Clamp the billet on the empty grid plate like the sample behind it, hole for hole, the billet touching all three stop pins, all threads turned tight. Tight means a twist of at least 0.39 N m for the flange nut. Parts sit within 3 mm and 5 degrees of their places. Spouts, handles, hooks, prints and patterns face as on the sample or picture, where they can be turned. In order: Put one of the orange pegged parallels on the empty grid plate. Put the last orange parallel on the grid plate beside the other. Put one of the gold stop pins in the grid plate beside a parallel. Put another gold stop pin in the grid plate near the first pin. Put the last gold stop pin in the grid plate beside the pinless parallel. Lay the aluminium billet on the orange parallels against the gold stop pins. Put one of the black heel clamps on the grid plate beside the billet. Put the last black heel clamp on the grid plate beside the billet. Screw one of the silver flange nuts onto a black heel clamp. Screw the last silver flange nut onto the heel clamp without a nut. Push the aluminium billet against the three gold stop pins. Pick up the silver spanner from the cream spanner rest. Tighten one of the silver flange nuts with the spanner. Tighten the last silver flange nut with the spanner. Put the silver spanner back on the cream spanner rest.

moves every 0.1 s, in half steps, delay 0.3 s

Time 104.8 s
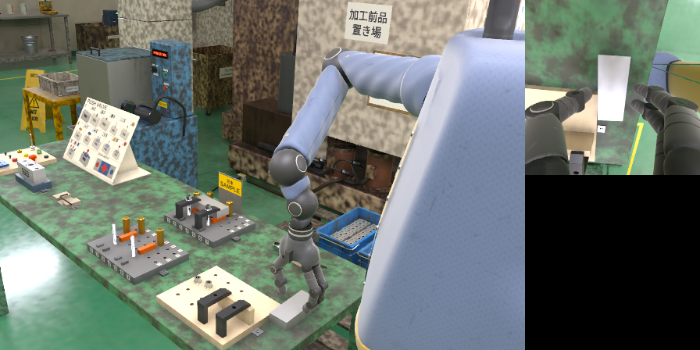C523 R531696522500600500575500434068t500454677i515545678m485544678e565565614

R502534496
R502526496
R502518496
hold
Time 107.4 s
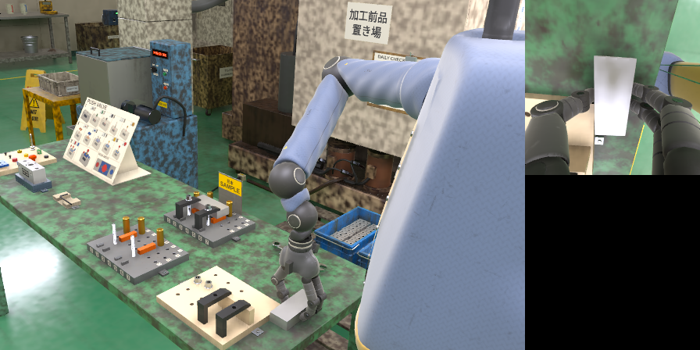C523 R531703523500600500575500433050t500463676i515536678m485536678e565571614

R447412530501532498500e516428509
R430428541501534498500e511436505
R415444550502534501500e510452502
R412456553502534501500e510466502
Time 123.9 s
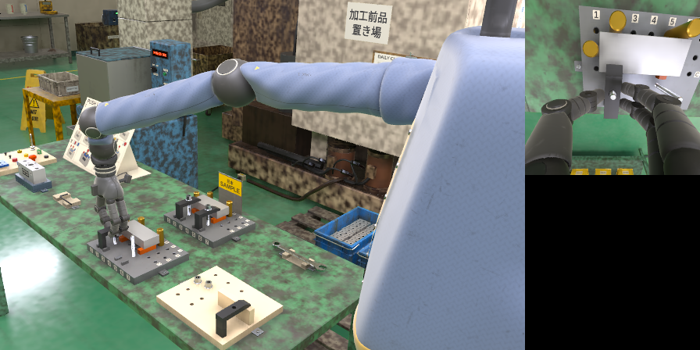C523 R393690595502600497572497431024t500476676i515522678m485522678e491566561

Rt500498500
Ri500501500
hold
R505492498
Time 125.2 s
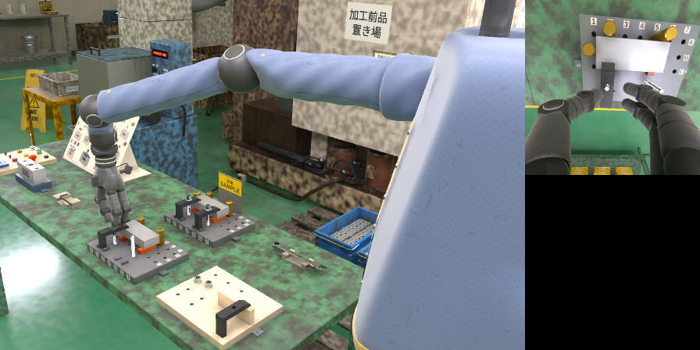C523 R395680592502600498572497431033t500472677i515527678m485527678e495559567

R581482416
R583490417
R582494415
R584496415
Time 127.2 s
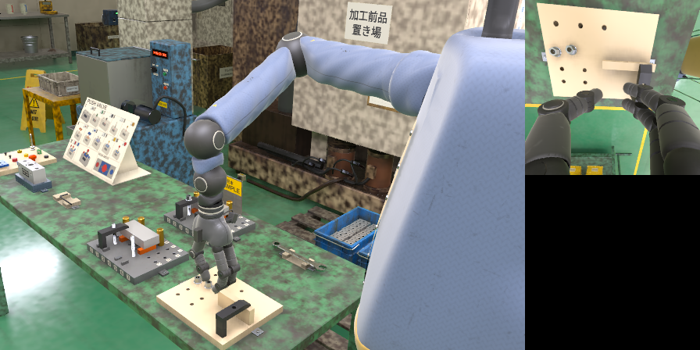C523 R480679511502600498572497431033t500472677i515527678m485527678e530554599

R521514480
R507504492
R504500495
hold
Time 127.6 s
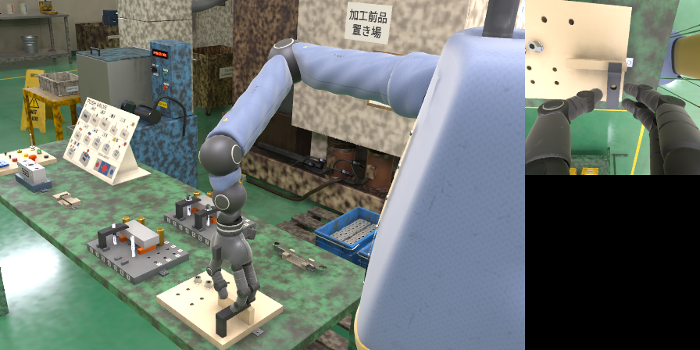C523 R490683501502600498572497431033t500472677i515527678m485528678e525558596

hold
hold
R498508499
R498518499
R500524500
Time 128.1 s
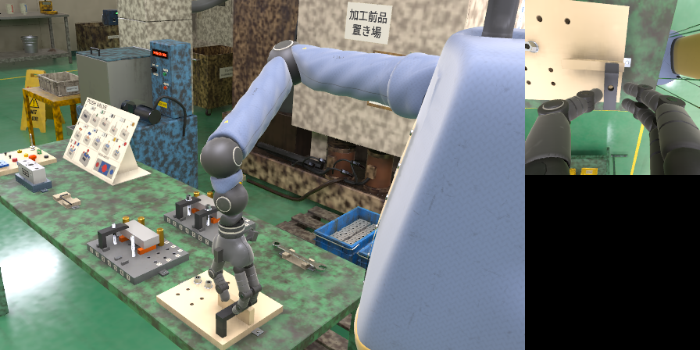C523 R491684500502600497572496431033t500472677i515527678m485528678e525559596

R501522498
R502518496
R502512496
hold
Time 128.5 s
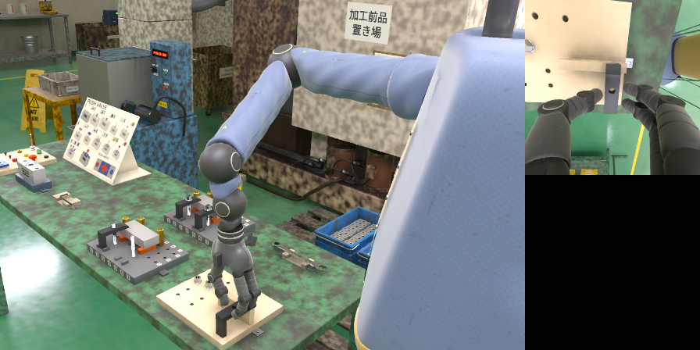C523 R490688501503600497572496431033t500472677i515527678m485528678e525561595

hold
Rt500504500i500496500m500495500
R501498498t500505500i500495500
Rt500505500m500495500
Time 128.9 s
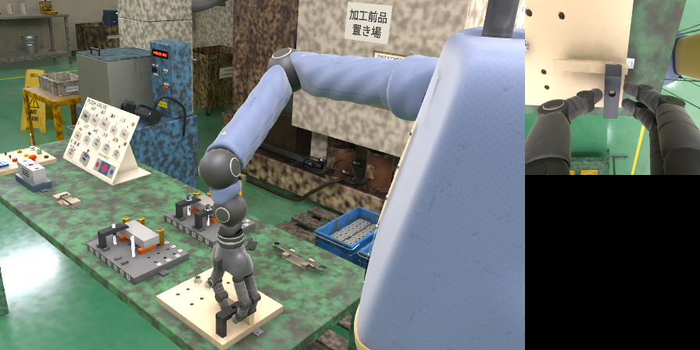C523 R491690501502600497572496431033t500472677i515527678m485528678e525564595

Rt500505500i500495500m500495500
Rt500505500i500495500m500495500
Rt500503499i500498499m500497499
Rt500510496i500493497m500492497
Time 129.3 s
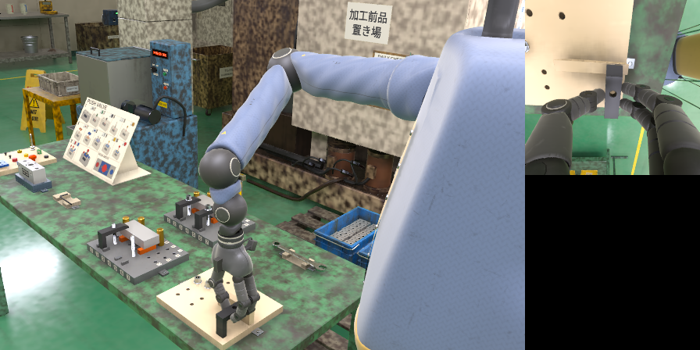C523 R490690501502600497572496431023t500477677i515523678m485522678e525564595

Rt500517493i500487495m500487495
Rt500519492i500486495m500485494
Rt500519492i500485495m500485494
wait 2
R502490496
R498484499
R487476510
R473472524
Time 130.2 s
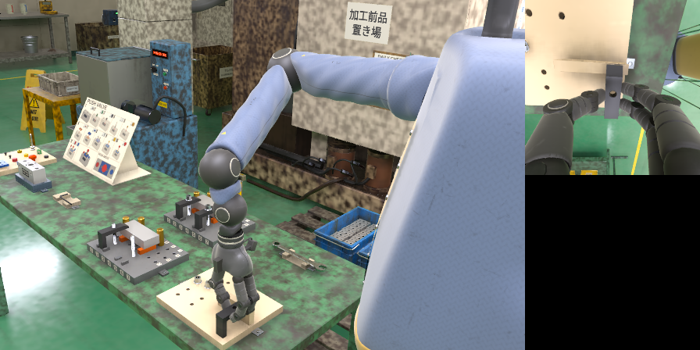C523 R491691501502600497572496431020t500479676i515521678m485521678e525564595

R452470545e522468515
R433472564e524466516
R422474574e524470516
R422478576e522480515
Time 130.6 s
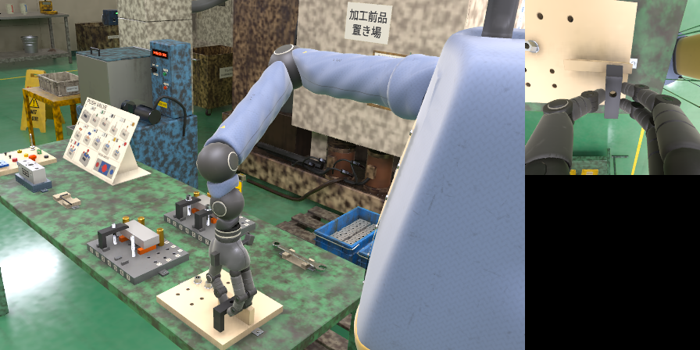C523 R488687503502600497572497431020t500479676i515521678m485521678e526561596

R420480575
R420484575
R420484575e499486497
R419484577
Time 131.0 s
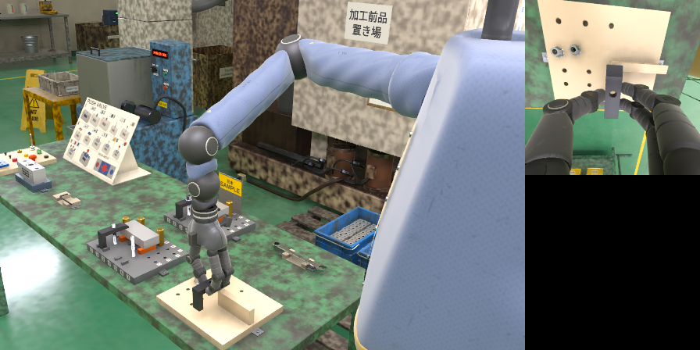C523 R473682518503600497572496431020t500479676i515521678m485521678e530555599

R420486575
R420488575e483492489
R420490575e479494487
R419488577e474496483
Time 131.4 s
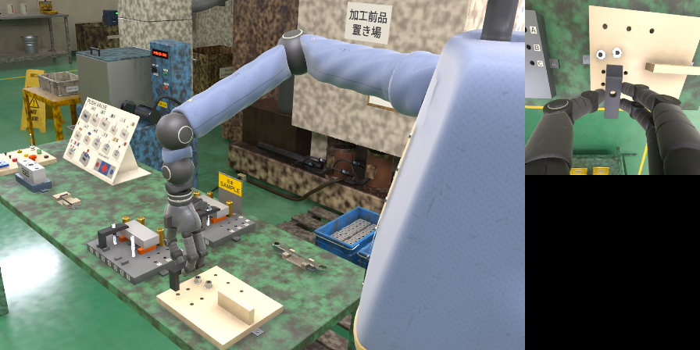C523 R455680534503600497572496431020t500479676i515521678m485521678e530552599

R422492576e471502482
R419490577e463504474
R422496576e458506470
R422500574e453510466
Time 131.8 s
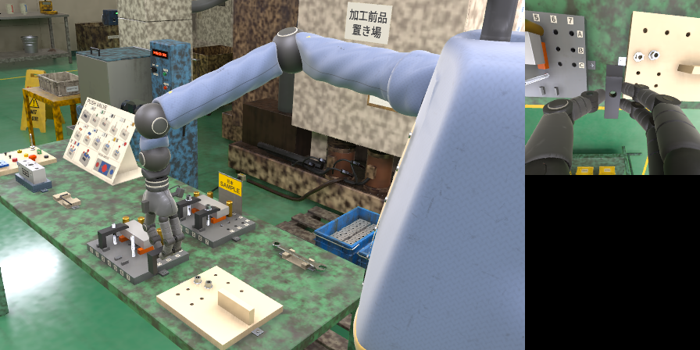C523 R438679551503600497572495431020t500479676i515521678m485521678e526550596

R427500570e450512463
R437502559e451516461
R458508539
R479510520
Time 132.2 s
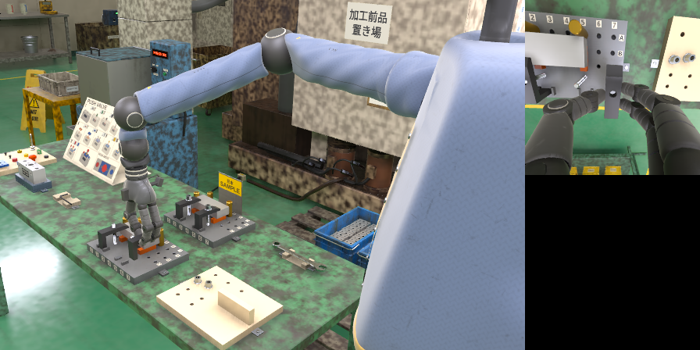C523 R421678567503600497572495431020t500479676i515521678m485521678e518551590

R493504506
hold
R501496498
hold
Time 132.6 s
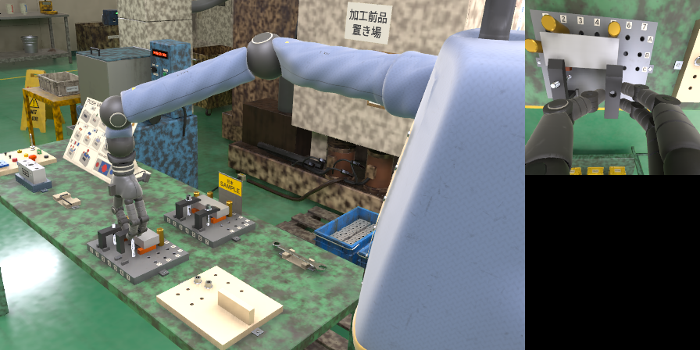C523 R411681577503600497572496431020t500479676i515521678m485521678e511553584

hold
hold
hold
R502504494
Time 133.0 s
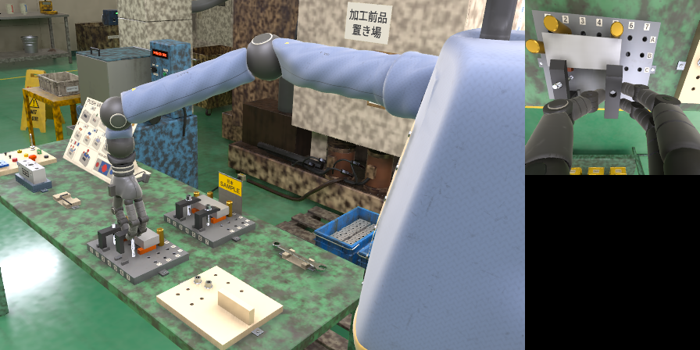C523 R411681577503600498572496431020t500479676i515521678m485521678e511553584

R504516495
R504526495
R502530496
R502524496
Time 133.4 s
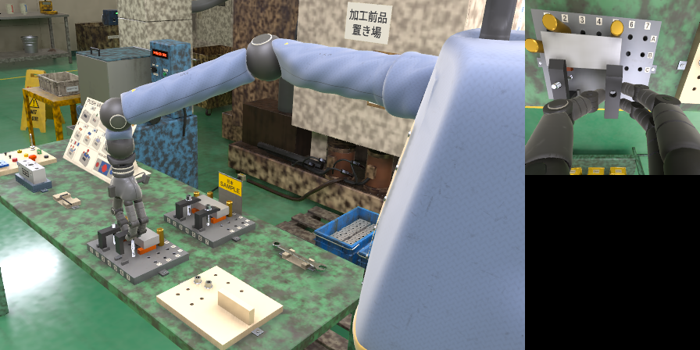C523 R411682577503600498572496431020t500479676i515521678m485521678e510554584

R502514496
R502504496
hold
hold
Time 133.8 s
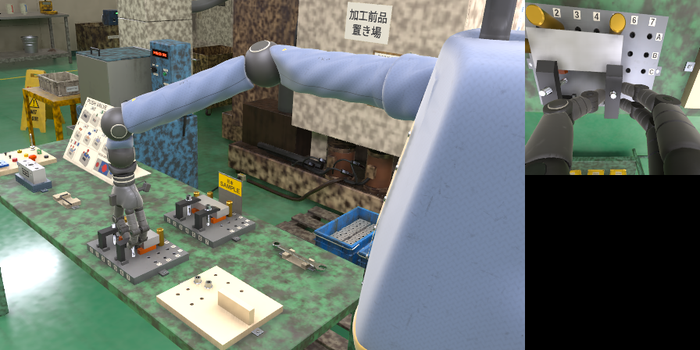C523 R411689577503600498572496431020t500479676i515521678m485521678e510558583

hold
R502498496t500510497i500493498m500492498
Rt500499500i500499500m500499500
Rt500498500i500501500m500501500
Rt500498500i500503500m500503500
Rt500497500i500504500m500504500
Rt500496500i500505500m500505500
